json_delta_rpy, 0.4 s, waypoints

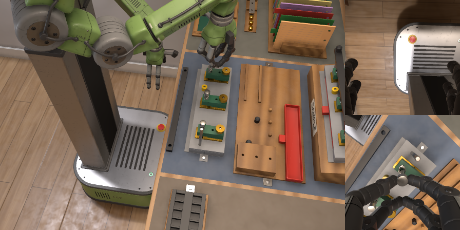R 362 -35 947, 0 0 -100, 76 65 0, 10, tips 18 -13 146, 18 14 146, -18 5 145, -18 -5 145. L 126 180 602, 0 0 -100, 0 -100 0, 126, tips 18 74 147, 18 -74 147, -18 -74 147, -18 74 147. Base. Camera 357 -750 1692, -10 55 -83, 99 17 -1

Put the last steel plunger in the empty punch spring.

{"right": {"position": {"x": 0.6, "y": 0.3, "z": -9.6}, "grip": 0.00, "thumb": {"thumb_x": 0.1, "thumb_y": 19.3, "thumb_z": -8.9}, "index": {"index_x": 0.0, "index_y": -27.3, "index_z": -15.0}, "middle": {"middle_x": 0.0, "middle_y": -26.3, "middle_z": -16.4}, "ring": {"ring_x": 0.0, "ring_y": 26.0, "ring_z": -16.4}}, "left": {"position": {"x": 0.1, "y": -0.1, "z": 0.0}}}
